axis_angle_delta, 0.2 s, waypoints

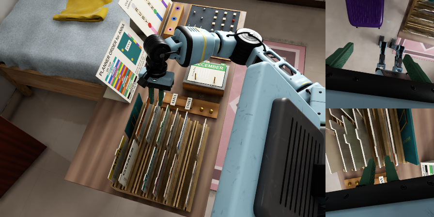R 576 -249 192, -1 40 -92, 100 1 -1, 22. L 370 225 389, 0 0 -100, 0 -100 0, 110. Base. Camera 356 151 1036, 20 -40 -89, -95 -29 -9

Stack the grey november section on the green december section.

right position: -0.1 -0.1 -2.1
left position: 0.0 0.0 0.0
base: 0.0 0.0 0.0
